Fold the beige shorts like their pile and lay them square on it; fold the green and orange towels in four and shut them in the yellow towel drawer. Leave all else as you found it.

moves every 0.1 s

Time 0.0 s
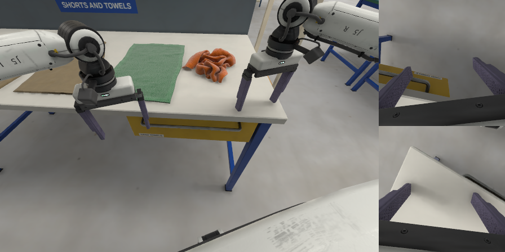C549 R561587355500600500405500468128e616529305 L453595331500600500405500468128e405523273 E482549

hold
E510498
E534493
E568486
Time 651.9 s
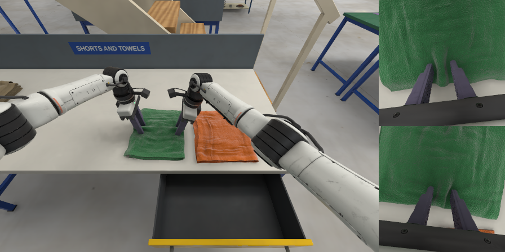C549 R490635365466594500499499600036e550565300 L449635367509600501501501400036e415553298 E500549

R500505499499500500495 L500505499500500500494
hold
hold
hold
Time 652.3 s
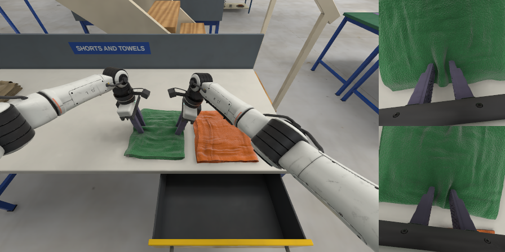C549 R490635364466594500499500600032e550565300 L449635366509600501501501400031e414553298 E500549

R501506500500500500493 L499505500499500500494
hold
hold
hold
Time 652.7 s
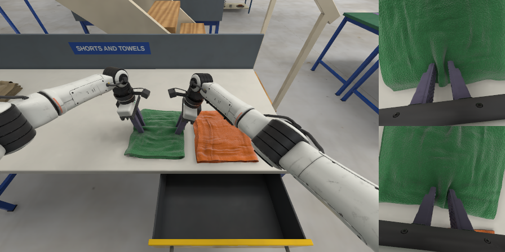C549 R490635365465594500499499600026e550565300 L449635367509600501501501400026e415553298 E500549

R501506499500500499493 L500505499499500500493
hold
hold
hold
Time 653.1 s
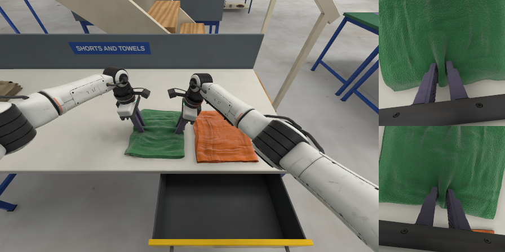C549 R490635365465594501499499600021e551566300 L449635366509600501501500400020e415553298 E500549

R501506500499500500490 L499505500500500500490
R501506500499500500490 L499505500500500500490
R501506499499500499492 L499505499499500500493
R501506499499500499492 L500506499499500500493
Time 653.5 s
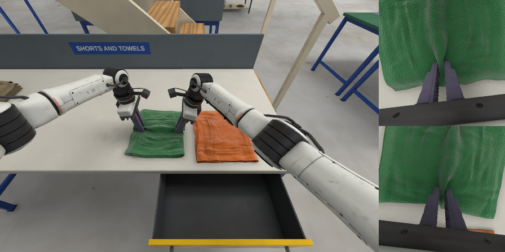C549 R490635365465594500499499600013e550565300 L449635367509600501501501400012e415553298 E500549

R501506500500500499494 L500506500500500500494
R501506500500500499494 L500505499500500500494
R501506500499500500494 L499505499499500500494
R501505500499500500500
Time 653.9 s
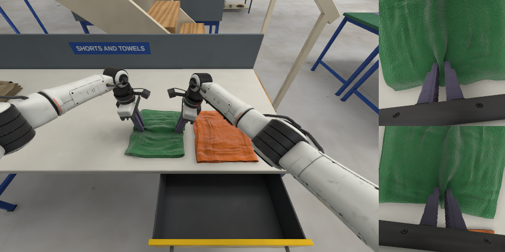C549 R490635365465594500499500600013e550565300 L449635367509600501501501400012e415553298 E500549

hold
hold
hold
hold
R501498499 L500498499
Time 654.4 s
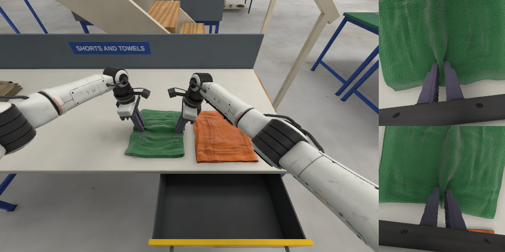C549 R490635364465594500499500600012e550565300 L449635366509600501501501400012e415553298 E500549

R501490499500500499500 L500490499
R500483499 L500482499
R500478499500500499500 L500477499
R500475499499500498500 L500474499
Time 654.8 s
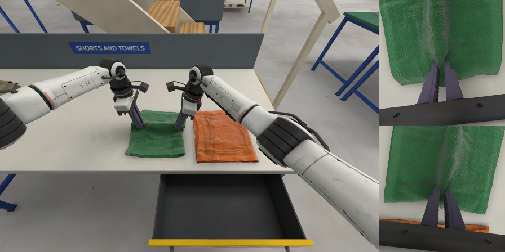C549 R490627364467594500500500600011e553565300 L449627366509600500501500400012e413550298 E500549

R500472499 L500472498
R499468497500499498500 L500468497499500499500
R501466496500499498500 L501466494
R501465494499500497500 L502465492
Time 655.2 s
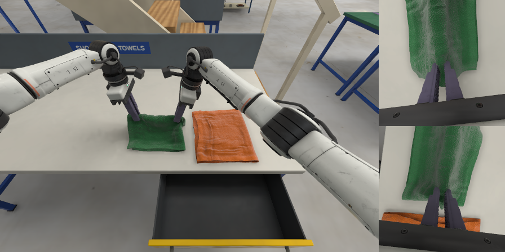C549 R490613362470595500499500600011e554560302 L449613364509600500501500400012e409544297 E500549

R502465492499500497500 L502465490500500499500
R503468489500500497500 L503468488
R505472488500500498500e506497502 L504472486
R507477486500500498500e506500502 L507477485
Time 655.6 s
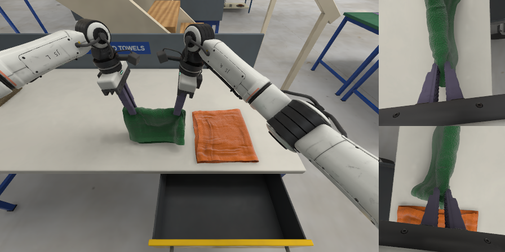C549 R492599358474596500499500600011e557556304 L451599358510599500501500400012e404538295 E500549

R509481484499500497500 L508481483
R509485483 L509484481
R509487483500500498500 L509487481
R509490483500500498500e516498501 L509490482
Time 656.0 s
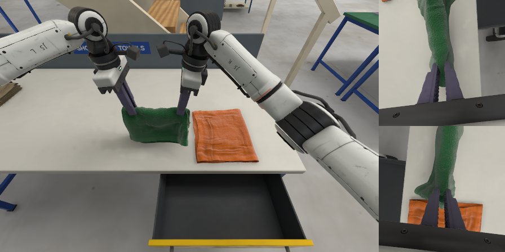C549 R496593350477597501500499600011e562557304 L455593350510599500501500400012e401536293 E500549

R508493484499499498500e517493502 L508492484
R505496490e510494502 L505495490
hold
hold
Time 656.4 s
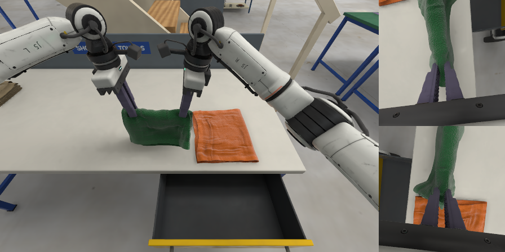C549 R498591347478598500499500600011e566555304 L457591347510599500501500400012e399535292 E500549

hold
hold
hold
hold
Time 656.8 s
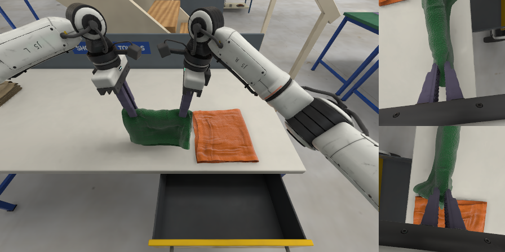C549 R497591347478598500499500600011e566555304 L457591347510599500501500400012e400535292 E500549

hold
hold
hold
hold
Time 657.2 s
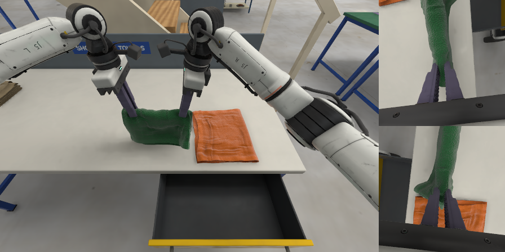C549 R497591347478598500499500600011e566555304 L457591347510599500501500400012e400535292 E500549

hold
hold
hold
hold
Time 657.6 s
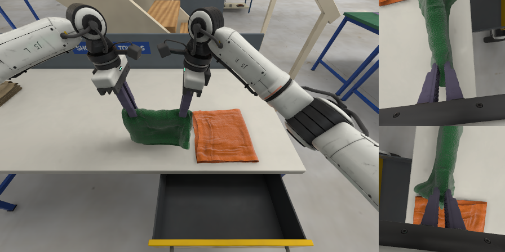C549 R497591347478598500499500600011e566555304 L457591347510599500501500400012e400535292 E500549

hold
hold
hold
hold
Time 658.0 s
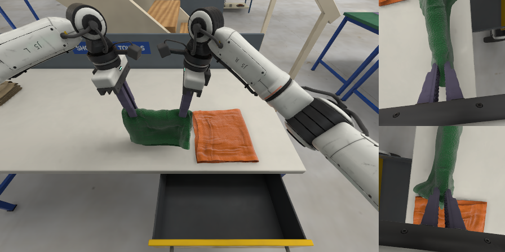C549 R497591347478598500499500600011e566555304 L457591347510599500501500400012e400535292 E500549

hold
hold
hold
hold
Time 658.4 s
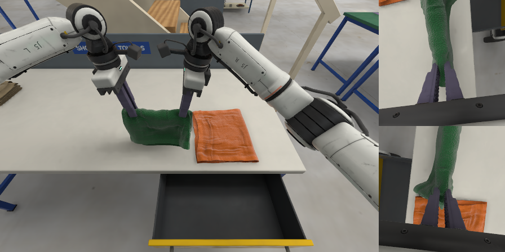C549 R497591347478598500499500600011e566555304 L457591347510599500501500400012e400535292 E500549

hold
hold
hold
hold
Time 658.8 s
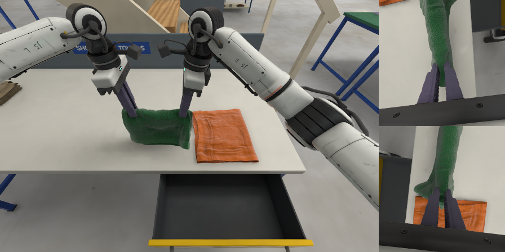C549 R497591347478598500499500600011e566555304 L457591347510599500501500400012e400535292 E500549

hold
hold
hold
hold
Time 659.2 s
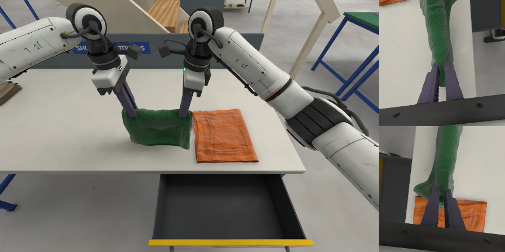C549 R497591347478598500499500600011e566555304 L457591347510599500501500400012e400535292 E500549

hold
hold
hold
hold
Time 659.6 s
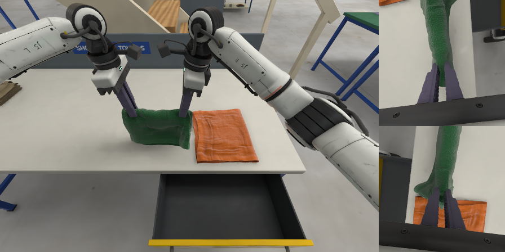C549 R497591347478598500499500600011e566555304 L457591347510599500501500400012e400535292 E500549

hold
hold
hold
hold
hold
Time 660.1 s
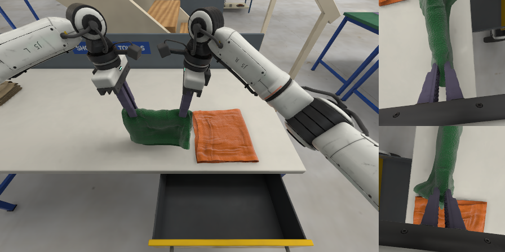C549 R497591347478598500499500600011e566555304 L457591347510599500501500400012e400535292 E500549

R505498492e510499500 L505499491
R510497483501500499500e521499499 L510498483501500500500
R513497480e525498498 L513498479
R513498479501500499500e527496497 L514498479501500499500
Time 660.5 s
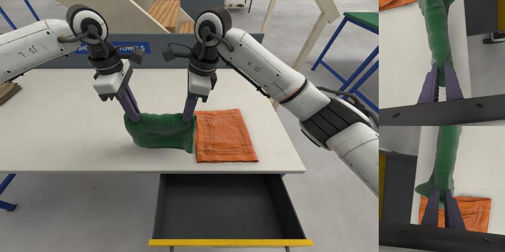C549 R502590341479598502499498600011e573555304 L461590340510599501501501400012e398535291 E500549

R514499479e527494497 L515499480501501499500
R516499479500500499500e527493496 L516499479501501500500
R518498479501500499500e529489495 L518498478501500500500
R519499478e530491493 L520499478501500500500
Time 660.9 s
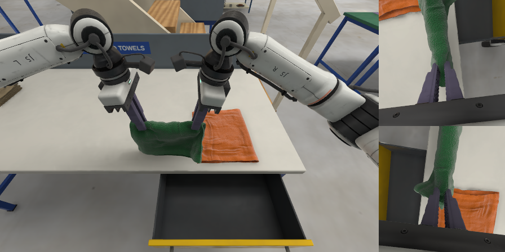C549 R509590331480598504499496600011e586552302 L469590331511599504501503400012e397535290 E500549

R521500478501500499500 L522500478501500500500
R523500478 L523500478501500500500
R526500477501500499500e524510487 L526500477502500500500
R530501477502500499500 L530501478502500500500
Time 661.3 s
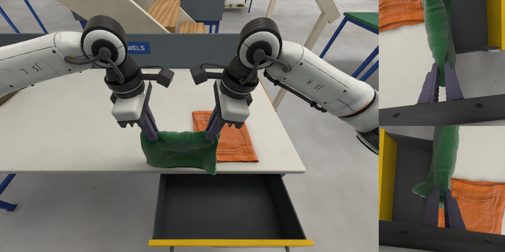C549 R520590321481598506500493600011e597552298 L480590321510599506501506400012e401535293 E500549

R535503479502500499500 L536502479502500500500
R540505481502500499500 L540504480502500499500
R544507482 L543506481503500499500
R545508483502500499500 L545508482503500500500
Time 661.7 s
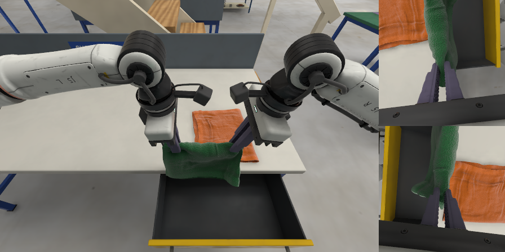C549 R538592313481598510500490599011e614554286 L497592313511599510501510400012e413535300 E500549

R544510484502500499500 L544510484503500500500
R541512486503500499500 L541511487503500499500
R534514489504500499500 L534514489504501499500
R528518491506500499500 L529517490506501499500
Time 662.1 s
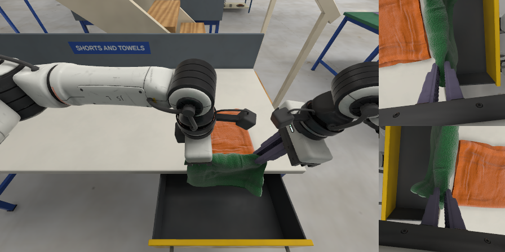C549 R554598308482597516500484599011e630552268 L514598307511598515500515401012e431536305 E500549

R525526493508500500500 L524526492508500500500
R522534494509500500500 L522534494509500500500
R518539495510500500500 L518539495510500499500
R513540497510500500500 L513539497510500499500
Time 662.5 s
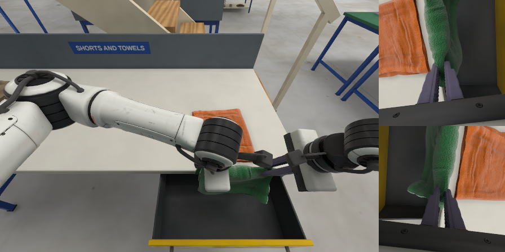C549 R563613305482594529499471596010e639548249 L523613305511595529500529404012e442542306 E500549

R507536500510500500500 L507536499510500499500
R503531502511500500500 L503532502511500500500
R501527503512500500500 L501528503512500500500
R500524503511500500500 L500524503511500500500
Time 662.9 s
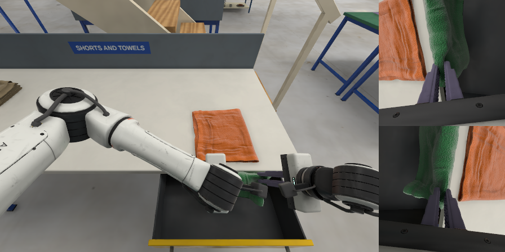C549 R564627306482588543500456590010e640548242 L524627305511589544500544410012e449550304 E500549

R500517503509500500500 L500516502508500500500e509506498
R500510502506500500500 L499510502505500500500
R500506501504500500500 L500507501504500500500
R497506502504499500500e498512493 L500507501503500500500
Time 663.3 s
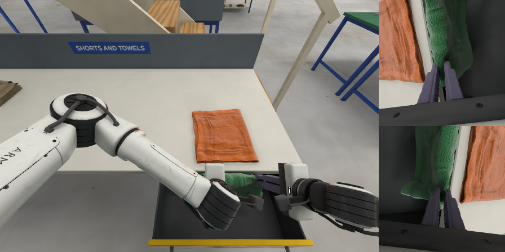C549 R564631307482584551499448586009e640550240 L524631306511585551500551414012e452553303 E500549

R498507502504499500495e496520485 L500507501504500500500
R497507501503500500500e495527478 L500507501504500500500
R490504503504498501500e487541469 L500506501503500500500
R495505503504499500500e479549455 L500506501503500500500
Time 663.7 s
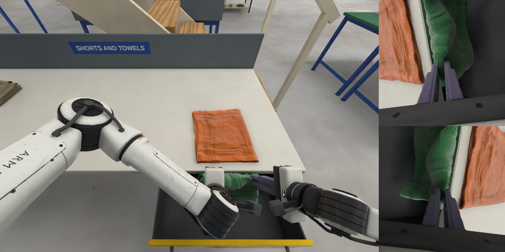C549 R560634308479581555498444583008e637563231 L524634307511583555500556417012e454555303 E500549

R508508500504502499500e473545445 L500506500503500500500
R510507500504502499500e468539448 L500506500503500500500
R505507500504501499500e463536455 L500506501504500500500
R502508501504501499500e451538455 L500508502505500500500
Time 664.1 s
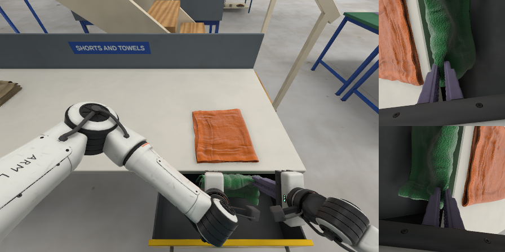C549 R563637308481578559499440580008e624580210 L524637307511579560500560420012e456557302 E500549

R502511502506501499500e437538452 L500511502506500500500
R502512501506501499500e439529459 L499511501506500500500
R501508500504500499500e463514477 L500507500
Re487504493
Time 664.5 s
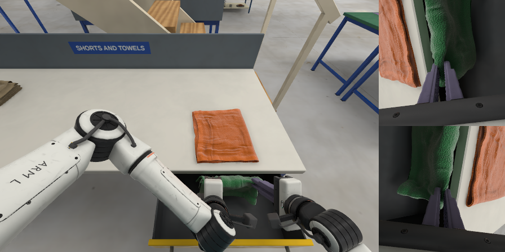C549 R564641308482575564499435576008e602592194 L524641307511575565500565424012e459560300 E500549

R499500501501500500500 L500500501
hold
hold
hold
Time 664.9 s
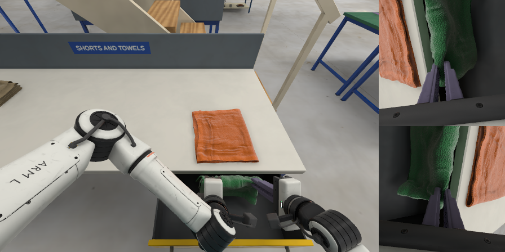C549 R564641308482574564499434575008e601592194 L524641307511576565500565424012e458560300 E500549

hold
hold
hold
hold
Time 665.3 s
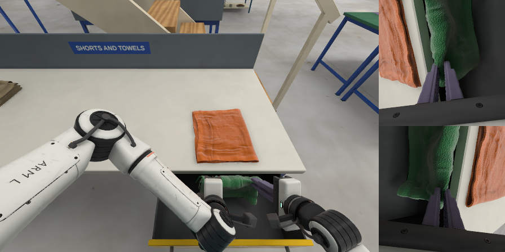C549 R564641308482574564499434576008e601592194 L524641307511576565500565424012e458560300 E500549

hold
hold
hold
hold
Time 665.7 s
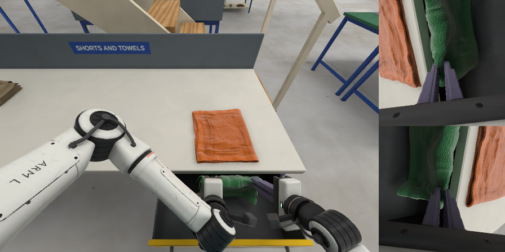C549 R564641308482574564499434575008e601592194 L524641307511576565500565424012e458560300 E500549

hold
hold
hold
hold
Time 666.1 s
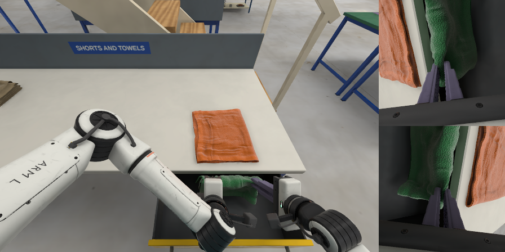C549 R564641308482574564499434575008e601592194 L524641307511576565500565424012e458560300 E500549

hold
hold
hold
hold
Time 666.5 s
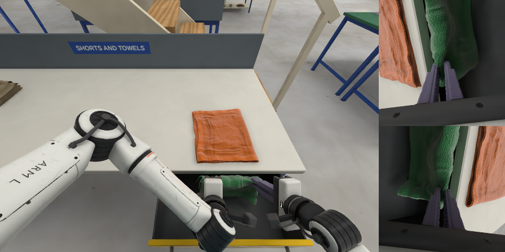C549 R564641308482574564499434575008e601592194 L524641307511576565500565424012e458560300 E500549

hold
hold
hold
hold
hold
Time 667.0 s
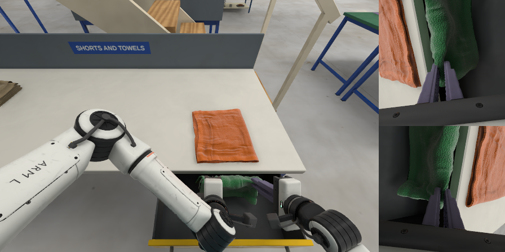C549 R564641308482574564499434575008e601592194 L524641307511576565500565424012e458560300 E500549

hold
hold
R500503506501500500500 L500503507502500500500
R500507512502500500500 L500507512
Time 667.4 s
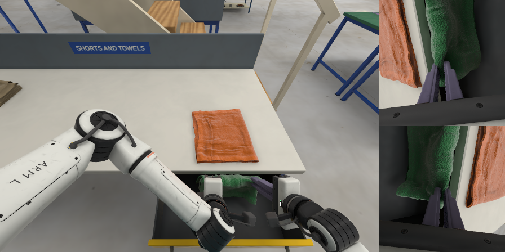C549 R564642310482574565499434575008e601593195 L524642310510575566500566425012e459560300 E500549

R500511507 L500511507
R500513498e493502496 L499514499
R500516492498500500500e493501494 L500516491498500500500
R500518488495500500500e497500497 L500518487495500500500
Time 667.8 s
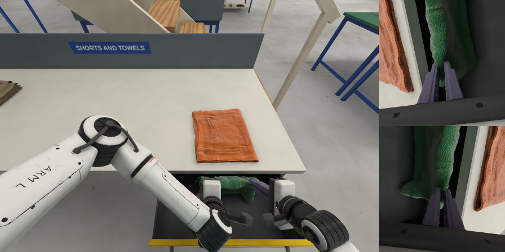C549 R564648309482575564499435576008e599594195 L524648308510576564500565424012e459563299 E500549

R500519485492500500500e501499501 L500519484491500500500
R500520482489500500500 L500520481488500500500
R500520479487500500500 L500520480487500499500
R500519478486500500500 L500519479487500499500
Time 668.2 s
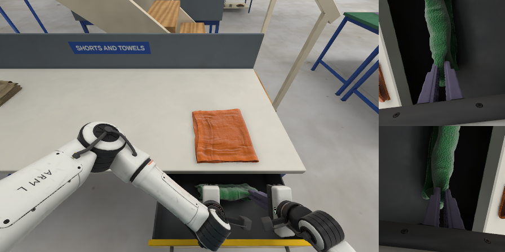C549 R564657301482584551500448586008e600594195 L524657300511586550501551414012e457567298 E500549

R500518479485500500500 L500518479486500500500
R500517479485500500500 L500516480486500501500
R500515480485500500500 L500515480486500500500
R500514481486500500500 L500514480486500500500
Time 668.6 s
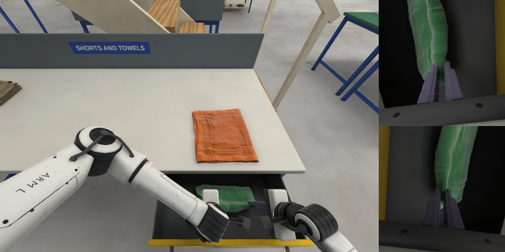C549 R564664292482593532499468595008e602595200 L524664291511594532500532405012e454569297 E500549

R500512482487500500500 L500512481487500500500
R500511482487500500500 L500511482488500500500
R500510482488500500500 L500510483489500500500
R500509483489500500500e498504506 L500509484490500500500
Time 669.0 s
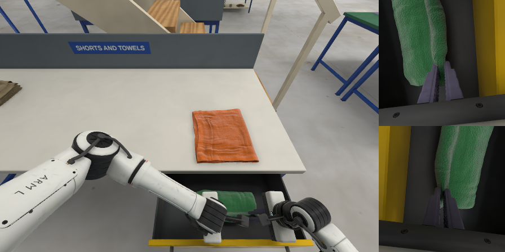C549 R564669284482597514500485599008e603597204 L525669284511598515500515401012e452572296 E500549

R500509484490500500500 L500508484490500500500
R500508486491500500500 L499507485491500500500
R500506487492500500500 L499506487492500500500
R501505487493500500500 L500505488493500500500
